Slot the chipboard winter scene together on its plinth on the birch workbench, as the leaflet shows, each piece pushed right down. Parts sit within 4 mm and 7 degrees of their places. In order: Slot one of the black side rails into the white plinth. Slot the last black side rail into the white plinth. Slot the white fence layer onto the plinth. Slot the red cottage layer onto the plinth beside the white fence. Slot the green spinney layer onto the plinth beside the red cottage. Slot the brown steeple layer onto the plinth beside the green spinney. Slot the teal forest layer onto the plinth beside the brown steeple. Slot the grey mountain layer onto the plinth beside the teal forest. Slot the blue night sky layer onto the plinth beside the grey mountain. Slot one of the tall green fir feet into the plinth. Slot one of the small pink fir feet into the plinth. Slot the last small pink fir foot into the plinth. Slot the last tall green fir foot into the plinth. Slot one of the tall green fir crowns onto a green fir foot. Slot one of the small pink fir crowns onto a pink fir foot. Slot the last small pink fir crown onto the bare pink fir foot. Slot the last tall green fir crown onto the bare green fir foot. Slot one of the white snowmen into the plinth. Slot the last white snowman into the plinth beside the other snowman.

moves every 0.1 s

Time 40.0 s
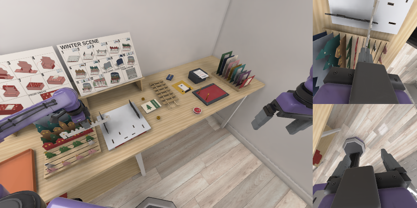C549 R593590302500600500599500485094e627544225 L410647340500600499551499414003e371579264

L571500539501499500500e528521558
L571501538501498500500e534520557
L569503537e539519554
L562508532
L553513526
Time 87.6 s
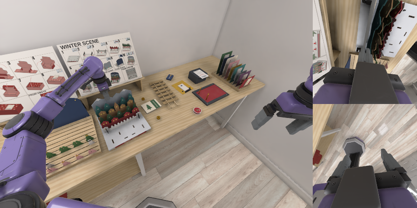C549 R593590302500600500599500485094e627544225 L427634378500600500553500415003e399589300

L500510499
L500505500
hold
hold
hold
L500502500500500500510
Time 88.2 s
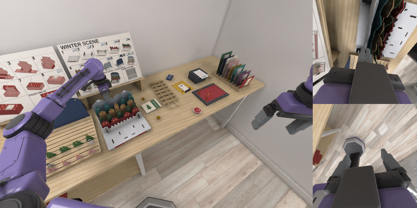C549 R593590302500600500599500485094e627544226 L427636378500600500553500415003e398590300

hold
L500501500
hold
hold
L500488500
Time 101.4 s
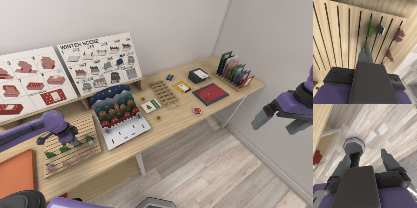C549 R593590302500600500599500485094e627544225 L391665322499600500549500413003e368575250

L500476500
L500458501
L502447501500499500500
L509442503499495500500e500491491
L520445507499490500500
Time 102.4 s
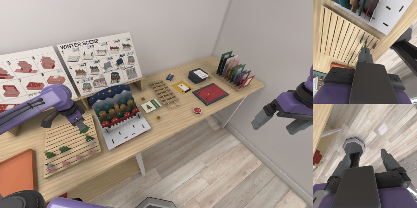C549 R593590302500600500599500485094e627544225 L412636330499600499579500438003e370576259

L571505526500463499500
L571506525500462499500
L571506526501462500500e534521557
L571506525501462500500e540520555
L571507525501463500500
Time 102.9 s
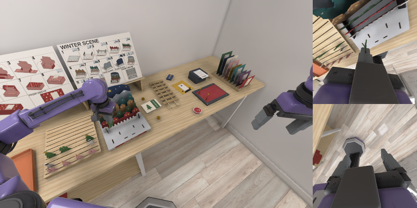C549 R593590302500600500599500485094e627544225 L442638342499600499599500489003e382586284

L571508525501463500500
L569511525501463500500
L563518523501466500500e549508536
L554526520501471499500e545513527
L541536515501478499500e536518517
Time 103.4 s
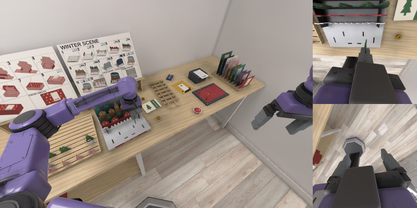C549 R593590302500600500599500485094e627544225 L470644352499600499592501540003e403590303

L528543511501484499500e527520509
L515542506501491499500e517520503
L507535503501495499500
L501522501
hold
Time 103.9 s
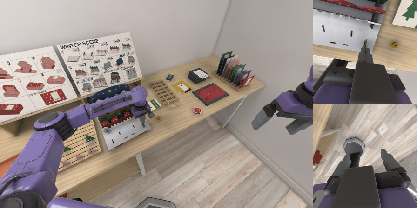C549 R593590302500600500599500485094e627544225 L479659355500600499585500553003e412597305

hold
hold
L500500500
L500500500
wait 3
L499502500
L499504500
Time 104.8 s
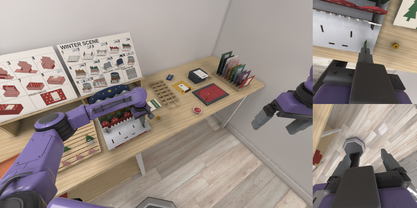C549 R593590302500600500599500485094e627544225 L478660355500600499585500553003e412597305

L499505499501501501500
L500504499
L501502500
L502501501
hold
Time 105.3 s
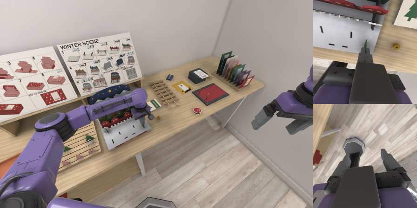C549 R593590302500600500599500485094e627544225 L478662355499600500585500553003e412597305

L502502501
hold
L499500499
L498500499500500499500
L497500498
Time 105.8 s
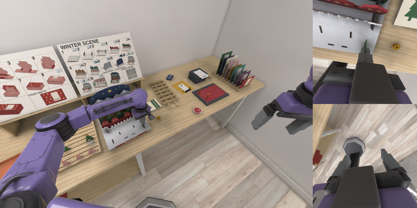C549 R593590302500600500599500485094e627544225 L478662355500600500585500553003e412597305

L498501499
L499503500
L500506500
L501508500
L501508500
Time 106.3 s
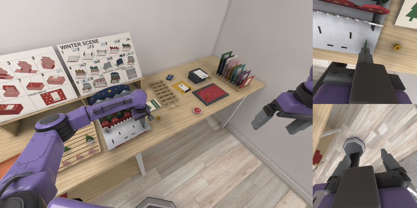C549 R593590302500600500599500485094e627544225 L478664355500600500585500553003e412598305

L501506500
L500504500
L500503500
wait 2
L500503500500499500510
Le501505499
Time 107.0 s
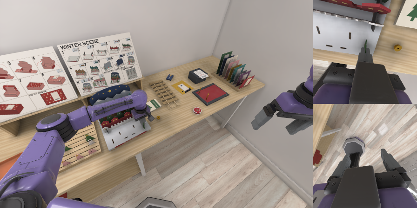C549 R593590302500600500599500485094e627544225 L478665355500600500585500553003e412598305

hold
hold
hold
hold
hold
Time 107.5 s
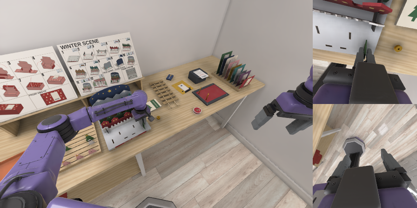C549 R593590302500600500599500485094e627544225 L478665355500600500585500553013e412599305

hold
hold
hold
L500490500
L499478500500501500500
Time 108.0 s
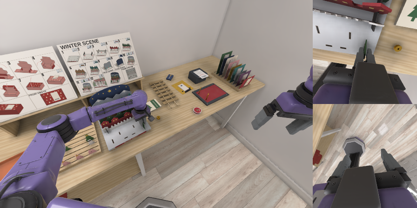C549 R593590302500600500599500485094e627544225 L479664355500600500585500553013e412599305

L497462499500502500500e492483502
L493453495500505500500e487480500
L484454489500512500500e480483495
L473462482500519500500
L462476476499527501500
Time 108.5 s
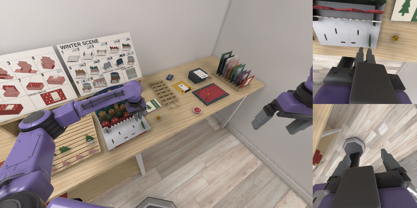C549 R593590302500600500599500485094e627544225 L474648352500600501590499543013e405592303

L455487472499531501500
L452497469499534501500
L451503467499535500500e456499461
L450507466499535500500e458499457
L450508467499535500500
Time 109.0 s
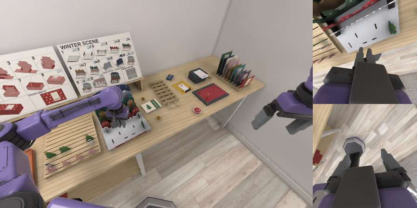C549 R593590302500600500599500485094e627544225 L454645339500600501600500495013e387590289

L450508467499536501500
L450508467499536501500
L450508467499536500500
L450509468500535500500
L452510468500534500500
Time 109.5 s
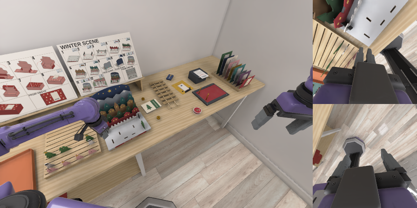C549 R593590302500600500599500485094e627544225 L431649324500600500581500441013e373582267

L454511469500533501500
L458514472499530501500
L464518476499526500500
L474521483499519500500
L483520489500512500500
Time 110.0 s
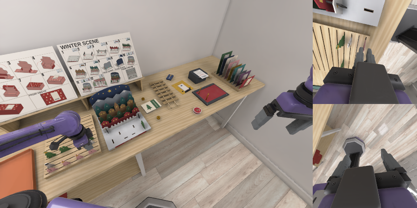C549 R593590302500600500599500485094e627544225 L416655314500600500554500416013e368573250

L491514495
hold
hold
hold
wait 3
L501508501500501500500
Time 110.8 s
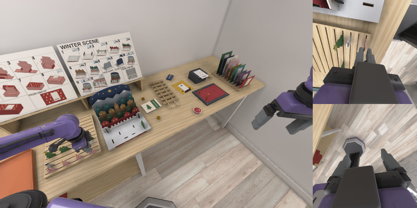C549 R593590302500600500599500485094e627544225 L414659312500600500550500413013e368573249

L501516501499501500500
L501522500
L500521500
L500514500
hold
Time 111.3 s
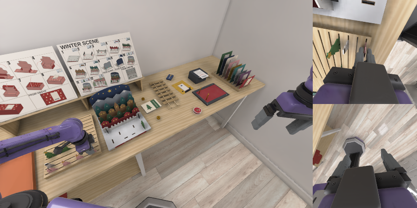C549 R593590302500600500599500485094e627544225 L414667312500600499549499413013e368575252

hold
hold
L500500500500500500487
hold
hold
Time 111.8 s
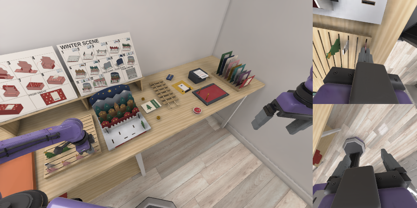C549 R593590302500600500599500485094e627544225 L414667312500600499549499413003e368576252

hold
hold
hold
L500489499
L500476500500499500500
L504459503500496500500e500488491
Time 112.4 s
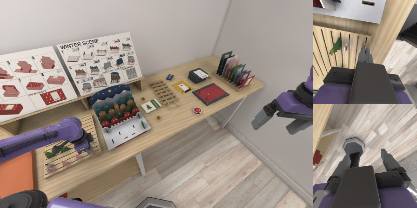C549 R593590302500600500599500485094e627544225 L414662312500600500550500413003e368574251

L509451508500492500500
L518453514500484500500
L525462521500477500500
L533474528500471500500
L536483532499467500500
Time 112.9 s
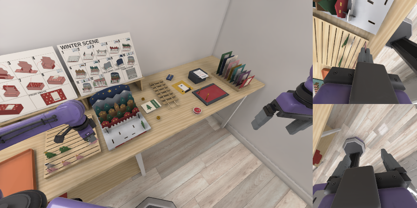C549 R593590302500600500599500485094e627544225 L423645320500600500573500431003e369575256

L539491534500464500500
L540495533500463500500
L540498533501463500500
L540499533501463500500e526521545
L540500533501463500500e529520543
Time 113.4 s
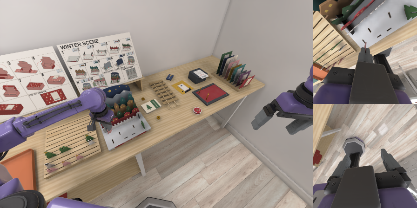C549 R593590302500600500599500485094e627544225 L440643335500600499598500479003e377585276

L540501533500463500500
L539504533500463500500
L539507533501464500500
L536512531501466500500
L532519527501470500500e531511525
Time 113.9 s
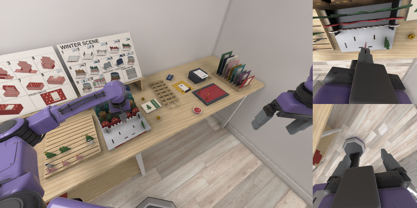C549 R593590302500600500599500485094e627544225 L455646348500600499596501527003e391591294

L526530522501475500500e528516518
L521539517501480500500e524520512
L513540511501487500500e517518506
L506535506501493499500
L501522502
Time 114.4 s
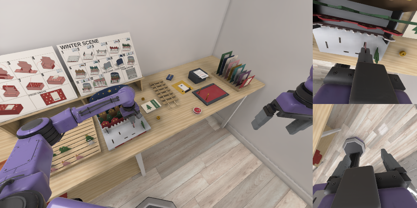C549 R593590302500600500599500485094e627544225 L464661355500600499585501553003e402598299

hold
hold
hold
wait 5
L499501499
L499503499
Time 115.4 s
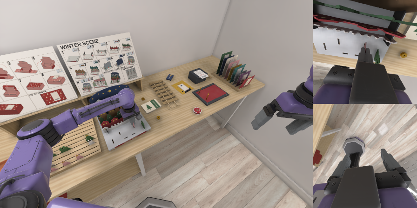C549 R593590302500600500599500485094e627544225 L463663355500600499585500553003e401598299

L499504499
hold
L500502500
L501501501
L502501501
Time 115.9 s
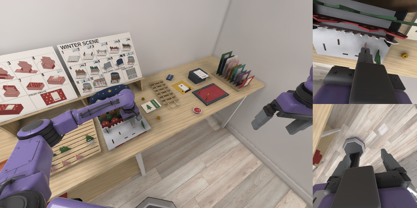C549 R593590302500600500599500485094e627544225 L463663355500600499585500553003e401599299

hold
hold
L499501499
L498501499
L497501498
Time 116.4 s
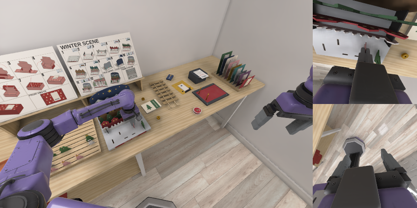C549 R593590302500600500599500485094e627544225 L463664355501600500585500553003e401599299

L498501499
L499502500500500501500
L500505500
L500507501
L500508500
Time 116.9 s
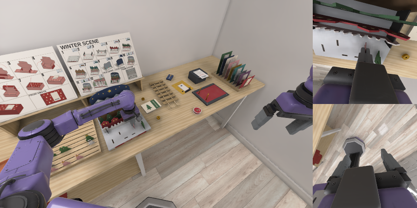C549 R593590302500600500599500485094e627544225 L463666355500600500585500553003e402599299

L500507500
hold
L500503500
hold
hold
L500503500500500500510
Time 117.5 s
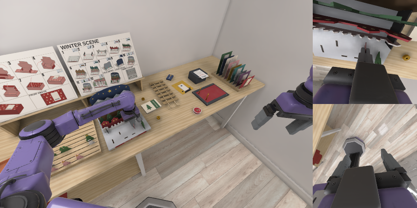C549 R593590302500600500599500485094e627544226 L463667355500600500585500553003e402600299

hold
hold
hold
hold
hold
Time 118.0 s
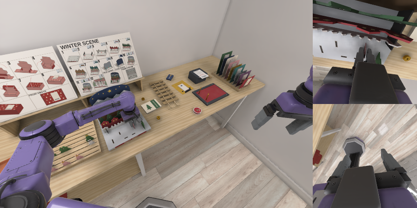C549 R593590302500600500599500485094e627544225 L463667355500600500585500553013e402600299

L500488500e499498500
L499475499e496493500
L495459497500503500500e490485499
L489450492500506500500e484480496
L476453483500512500500
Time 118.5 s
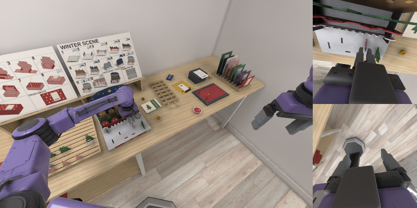C549 R593590302500600500599500485094e627544225 L462656354500600500586500551013e399596298

L463462473500519500500
L448478463499526500500
L439490456499531500500
L433500452499534501500
L432504451499535501500
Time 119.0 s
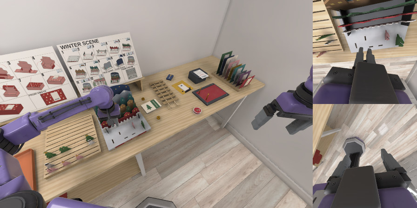C549 R593590302500600500599500485094e627544225 L441646339500600501599499516013e380587281

L432506450499535501500
L432506450499535500500
L431506450499535500500
L431506450499535500500e489457425
L431506450499535500500
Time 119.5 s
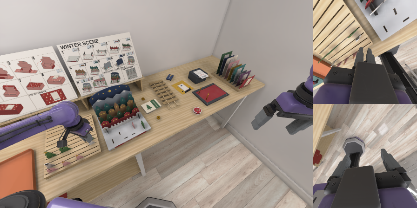C549 R593590302500600500599500485094e627544225 L412648317500600500594500465013e368572249

L431506451500535501500
L433506452500535501500
L435507453500534501500
L442511457499531500500
L450515463499526500500
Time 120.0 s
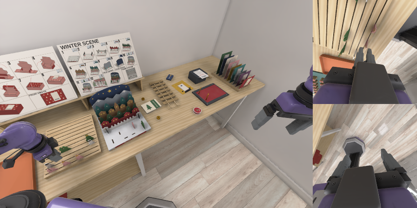C549 R593590302500600500599500485094e627544225 L384652297500600501565500424013e372560222

L464519474499519500500
L476519484500512501500
L489514492500506501500
L495507497
hold
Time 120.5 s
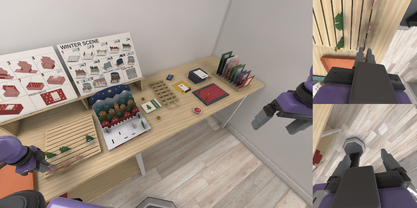C549 R593590302500600500599500485094e627544225 L374658289500600500550500413013e374561217

L500500500500500500500
hold
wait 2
L500509500
L500517501
L500524501
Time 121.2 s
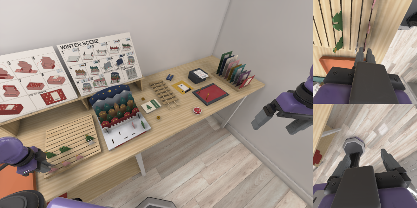C549 R593590302500600500599500485094e627544225 L373661289500600500550500413013e373562218

L500522501
L500515500
hold
L500502499500500500500
hold
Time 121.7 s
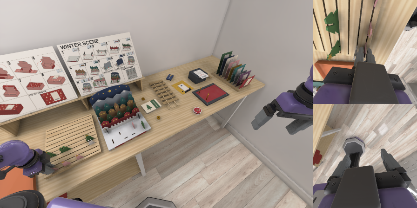C549 R593590302500600500599500485094e627544225 L373667289500600500550500413013e372563221

L500500500500500500487
hold
hold
hold
hold
hold
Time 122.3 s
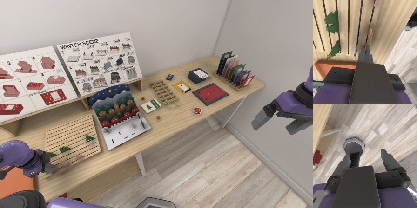C549 R593590302500600500599500485094e627544225 L373667289500600500550500413003e372563221

L500490500
L501478500
L502462501500499500500
L506452504500497500500
L514450510500491500500
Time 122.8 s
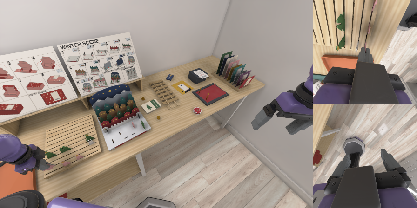C549 R593590302500600500599500485094e627544225 L374654290500600500551500414003e374560216

L525455518499484499500
L536467527499477499500
L545478534499471499500
L551489538500467500500
L554496540500465500500
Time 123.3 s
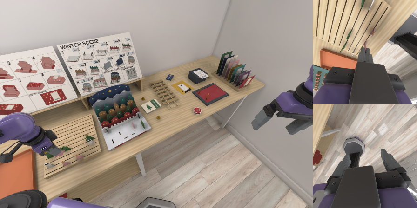C549 R593590302500600500599500485094e627544225 L389642301500600499577500436003e372558225

L554500540500465500500
L554501540501465500500
L554502540501465500500
L554502539501465500500
L554502540501464499500
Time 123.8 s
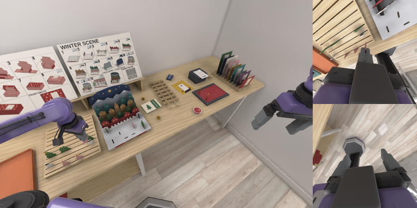C549 R593590302500600500599500485094e627544225 L414643320500600499599500487003e368570250

L554502540501464500500
L554504540501464500500
L552507538501466500500
L547515535501469500500e529538549
L541523530501473500500
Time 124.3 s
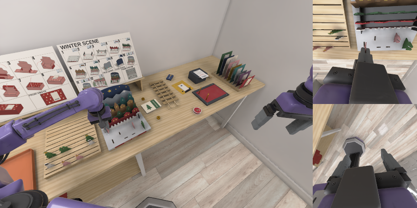C549 R593590302500600500599500485094e627544225 L434645335500600500594500533003e377588275

L531533522500479500500
L522540516501485500500
L512539509501491500500
L505532504e507515502
L500519501
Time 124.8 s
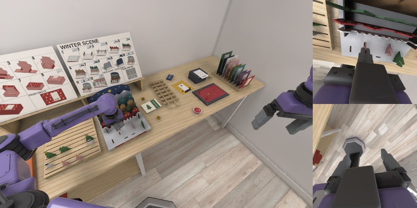C549 R593590302500600500599500485094e627544225 L444661343500600500585500553003e385598284

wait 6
L500500500
hold
hold
L500502500
L500504499
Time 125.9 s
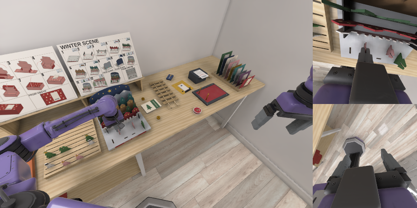C549 R593590302500600500599500485094e627544225 L444662343500600500585500553003e385599283

L499505499
hold
L500502501
L501501501
L502502501
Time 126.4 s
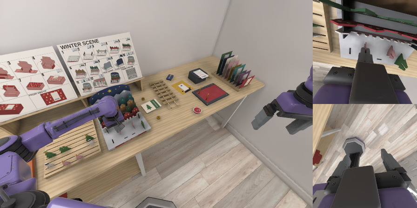C549 R593590302500600500599500485094e627544225 L444663343500600500585500553003e385600283

L502502501
hold
L499500500500500499500
L498500499
L497500498
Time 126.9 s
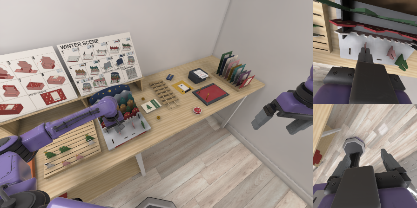C549 R593590302500600500599500485094e627544225 L444664342500600500585500553003e385600283

L499501499
L500502500
L500505500
L500507501
L501507500
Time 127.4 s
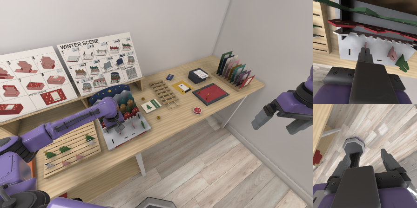C549 R593590302500600500599500485094e627544225 L444665342500600500585500553003e385600283

L501507500
hold
L500503500
hold
hold
L500503500500500500510
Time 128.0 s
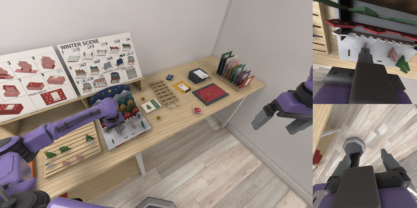C549 R593590302500600500599500485094e627544226 L444666343500600500585500553003e385600283

hold
hold
hold
hold
hold
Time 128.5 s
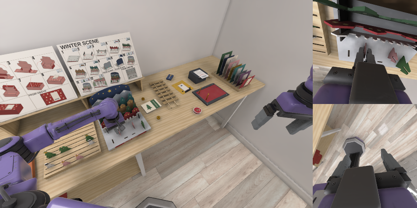C549 R593590302500600500599500485094e627544225 L444667343500600500585500553013e386600283

L500489500
L499478500
L497461499500502500500e494487499
L493453497500504500500e492484497
L484452493500511500500e486481489
